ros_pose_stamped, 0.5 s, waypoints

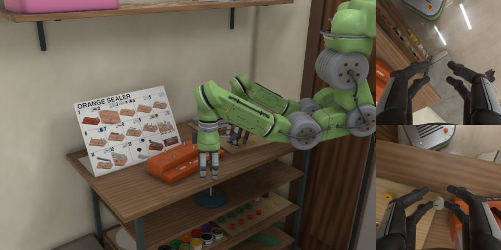R 437 -63 67, 0 1 -100, 34 94 0, 35, tips 18 -26 146, 18 25 147, -18 18 147, -18 -18 147. L 421 355 147, 0 1 -100, -43 90 1, 35, tips 18 25 147, 18 -25 147, -18 -25 147, -18 25 147. Base. Camera 89 1281 716, 37 -85 -38, -92 -39 -1
right_pose: {position: {x: 0.4369, y: -0.0632, z: 0.0672}, orientation: {x: -0.170, y: -0.985, z: -0.003, w: 0.002}}
right_gripper: {position: 0.0351}
right_thumb: {thumb_x: 0.0184, thumb_y: -0.0256, thumb_z: 0.1464}
right_index: {index_x: 0.0184, index_y: 0.0255, index_z: 0.1470}
right_middle: {middle_x: -0.0184, middle_y: 0.0179, middle_z: 0.1470}
right_ring: {ring_x: -0.0184, ring_y: -0.0176, ring_z: 0.1473}
left_pose: {position: {x: 0.4214, y: 0.3548, z: 0.1467}, orientation: {x: -0.219, y: 0.976, z: 0.004, w: 0.001}}
left_gripper: {position: 0.0346}
left_thumb: {thumb_x: 0.0184, thumb_y: 0.0254, thumb_z: 0.1466}
left_index: {index_x: 0.0184, index_y: -0.0252, index_z: 0.1468}
left_middle: {middle_x: -0.0184, middle_y: -0.0252, middle_z: 0.1468}
left_ring: {ring_x: -0.0184, ring_y: 0.0253, ring_z: 0.1468}
base: {forward: 0.0000, left: 0.0000, turn_left: 0.000}

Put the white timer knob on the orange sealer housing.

right_pose: {position: {x: 0.4386, y: -0.0586, z: 0.0666}, orientation: {x: -0.171, y: -0.985, z: 0.000, w: 0.002}}
right_gripper: {position: 0.0353}
right_index: {index_x: 0.0184, index_y: 0.0262, index_z: 0.1470}
right_middle: {middle_x: -0.0184, middle_y: 0.0038, middle_z: 0.1419}
right_ring: {ring_x: -0.0184, ring_y: -0.0037, ring_z: 0.1426}
left_pose: {position: {x: 0.4232, y: 0.3600, z: 0.1437}, orientation: {x: -0.219, y: 0.976, z: 0.002, w: 0.000}}
left_gripper: {position: 0.0351}
left_thumb: {thumb_x: 0.0184, thumb_y: 0.0260, thumb_z: 0.1467}
left_index: {index_x: 0.0184, index_y: -0.0256, index_z: 0.1469}
left_middle: {middle_x: -0.0184, middle_y: -0.0256, middle_z: 0.1469}
left_ring: {ring_x: -0.0184, ring_y: 0.0256, ring_z: 0.1469}
base: {forward: 0.0343, left: 0.1040, turn_left: -0.007}
